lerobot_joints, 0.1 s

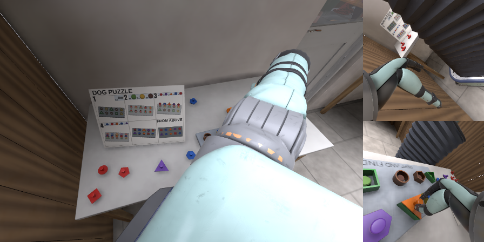R joints -6 89 -72 59 -27 78 -8, 52 -612 833, 0 0 -100, 16 99 0, 5, tips 13 26 104, 13 50 105, 6 38 53. L joints -55 59 -10 121 92 -26 -68, 67 329 815, 0 0 -100, -62 79 0, 81, tips 13 10 103, 18 -89 104, 3 -90 105. Torso joints 354. Base. Head -55 52. Camera 47 -63 1477, 33 -50 -80, -82 -57 2
{"right_j1.pos": -5.7, "right_j2.pos": 88.8, "right_j3.pos": -72.1, "right_j4.pos": 59.2, "right_j5.pos": -27.0, "right_j6.pos": 78.4, "right_j7.pos": -8.3, "right_grip.pos": 7, "right_thumb_x.pos": 13.0, "right_thumb_y.pos": 26.0, "right_thumb_z.pos": 104.1, "right_index_x.pos": 13.1, "right_index_y.pos": 50.3, "right_index_z.pos": 105.1, "right_middle_x.pos": 5.7, "right_middle_y.pos": 37.7, "right_middle_z.pos": 52.5, "left_j1.pos": -55.5, "left_j2.pos": 59.0, "left_j3.pos": -10.1, "left_j4.pos": 120.6, "left_j5.pos": 92.3, "left_j6.pos": -26.4, "left_j7.pos": -67.6, "left_grip.pos": 100, "left_thumb_x.pos": 12.7, "left_thumb_y.pos": 10.3, "left_thumb_z.pos": 103.3, "left_index_x.pos": 17.8, "left_index_y.pos": -89.0, "left_index_z.pos": 104.3, "left_middle_x.pos": 3.4, "left_middle_y.pos": -89.5, "left_middle_z.pos": 105.2, "t1.pos": 354.2, "forward.pos": 0.0, "left.pos": 0.0, "turn_left.pos": 0.0, "pan.pos": -54.9, "tilt.pos": 52.1}

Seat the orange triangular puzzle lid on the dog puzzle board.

{"right_j1.pos": -5.5, "right_j2.pos": 88.0, "right_j3.pos": -72.1, "right_j4.pos": 58.3, "right_j5.pos": -27.3, "right_j6.pos": 78.5, "right_j7.pos": -8.3, "right_grip.pos": 0, "right_thumb_x.pos": 14.6, "right_thumb_y.pos": 39.8, "right_thumb_z.pos": 99.7, "right_index_x.pos": 15.5, "right_index_y.pos": 36.9, "right_index_z.pos": 99.9, "right_middle_x.pos": 5.7, "right_middle_y.pos": 37.2, "right_middle_z.pos": 53.2, "left_j1.pos": -55.5, "left_j2.pos": 59.0, "left_j3.pos": -10.1, "left_j4.pos": 120.7, "left_j5.pos": 92.2, "left_j6.pos": -26.4, "left_j7.pos": -67.6, "left_grip.pos": 100, "left_thumb_x.pos": 12.7, "left_thumb_y.pos": 10.3, "left_thumb_z.pos": 103.3, "left_index_x.pos": 17.8, "left_index_y.pos": -89.0, "left_index_z.pos": 104.3, "left_middle_x.pos": 3.4, "left_middle_y.pos": -89.5, "left_middle_z.pos": 105.2, "t1.pos": 354.2, "forward.pos": 0.0, "left.pos": 0.0, "turn_left.pos": 0.0, "pan.pos": -54.9, "tilt.pos": 52.0}
